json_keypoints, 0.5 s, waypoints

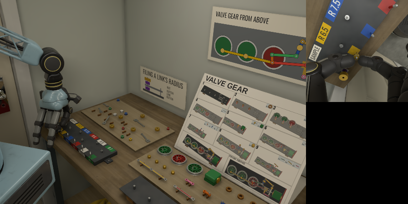R 598 159 39, 0 0 -100, -100 3 0, 5, tips 0 -16 158, 30 106 170, 0 12 160, -30 106 170. Base. Camera -212 -430 612, 87 23 -44, 26 -97 1
{"arm": {"points": [598.0, 158.4, 158.5, 609.9, 158.6, 38.5, 585.1, 159.4, 38.6], "thumb": [0.0, -16.2, 157.8], "index": [30.3, 106.2, 170.1], "middle": [0.0, 11.9, 159.8], "ring": [-30.3, 106.2, 170.1]}, "base": [0.0, 0.0, 0.000]}

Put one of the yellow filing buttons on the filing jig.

{"arm": {"points": [597.6, 158.5, 146.7, 607.1, 158.8, 26.7, 587.1, 159.4, 26.8], "thumb": [0.0, -13.7, 156.6], "index": [30.3, 105.9, 170.3], "middle": [0.0, 8.2, 158.3], "ring": [-30.3, 105.9, 170.3]}}
